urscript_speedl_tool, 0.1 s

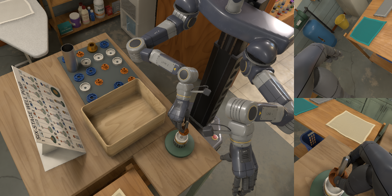R 207 969 535, 29 92 -26, -63 -2 -78, 5, tips 16 33 124, 16 59 125, 7 45 63, -10 43 56, -22 42 50. L 304 795 273, 0 100 0, -21 0 98, 96, tips 15 12 123, 21 -106 124, 4 -106 125, -13 -107 122, -28 -104 102. Base. Camera 1126, 4 81 58, 100 -5 0

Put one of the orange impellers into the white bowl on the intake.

speedl(in_tool([-0.053, -0.010, 0.135, 0.00, 0.00, 0.00]), a=5) # right
rq_move(255) # right
set_thumb([0.000, 0.000, 0.000]) # right
set_index([0.000, 0.000, 0.000]) # right
set_middle([0.000, 0.000, 0.000]) # right
set_ring([0.000, 0.000, 0.000]) # right
set_little([0.000, 0.000, 0.000]) # right
speedl(in_tool([0.000, 0.000, 0.000, 0.00, 0.00, 0.00]), a=5) # left
rq_move(0) # left
set_thumb([0.000, 0.000, 0.000]) # left
set_index([0.000, 0.000, 0.000]) # left
set_middle([0.000, 0.000, 0.000]) # left
set_ring([0.000, 0.000, 0.000]) # left
set_little([0.000, 0.000, 0.000]) # left
set_base([0.000, 0.000, 0.00])
